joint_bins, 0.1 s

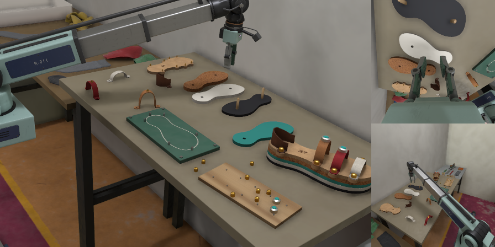R joints 22 105 210 210 0 -105 41, 836 -323 156, 0 1 -100, -89 -46 0, 32. Torso joints 701. Base. Camera -339 -1517 795, 56 68 -48, 79 -61 7

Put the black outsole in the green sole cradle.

132 125 128 129 127 131 137 84 128 128 128 128
